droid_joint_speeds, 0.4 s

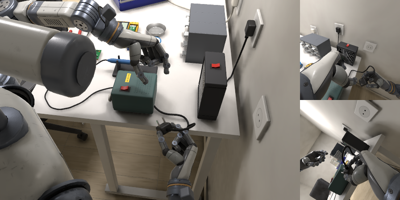R joints 8 56 -51 118 46 22 89, 370 -28 816, 4 99 16, 100 -5 2, 17, tips 16 25 124, 16 69 125, 6 45 63, -10 43 56, -22 42 51. L joints 93 69 -74 131 85 -52 78, 399 65 944, -4 -66 -75, -100 8 -1, 33, tips 15 -14 124, 15 -79 125, 6 -44 74, -10 -40 66, -22 -39 60. Torso joints 403. Camera 87 -321 1411, 40 52 -75, 80 -61 0

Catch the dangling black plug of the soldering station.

[0.03, -0.52, 0.22, 0.10, 0.27, -0.12, -0.07, 0.98, -0.003, 0.005, -0.005, 0.002, -0.004, -0.002, 0.000, 0.000, 0.000, 0.000, 0.000, 0.000, 0.000, 0.000, 0.000, 0.00, 0.00, 0.00, 0.00, 0.00, 0.00, 0.00, 0.66, 0.000, 0.000, 0.000, 0.000, 0.000, 0.000, 0.000, 0.000, 0.000, 0.000, 0.000, 0.000, 0.000, 0.000, 0.000, 0.000]
